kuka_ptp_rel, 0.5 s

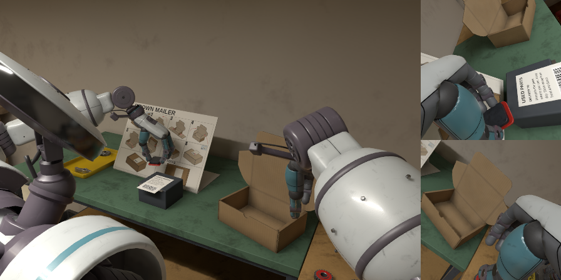R joints -5 94 73 136 88 -73 38, 556 -311 1086, 13 4 -99, 96 26 14, 36, tips 21 30 153, 30 86 155, 6 86 155. L joints 117 65 -66 102 103 -71 -27, 744 301 967, 7 2 -100, -47 88 -2, 32, tips 21 -29 153, 30 -81 154, 6 -81 154. Torso joints 281. Base. Camera -108 -528 1470, 77 53 -34, 58 -82 3

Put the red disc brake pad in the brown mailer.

R: PTP_REL {A1 0.06, A2 0.01, A3 0.05, A4 -0.01, A5 0.06, A6 -0.05, A7 0.00}
R: GRIP(35.8)
L: PTP_REL {A1 2.82, A2 -12.42, A3 -2.92, A4 1.45, A5 -7.04, A6 1.13, A7 12.32}
L: GRIP(17.7)
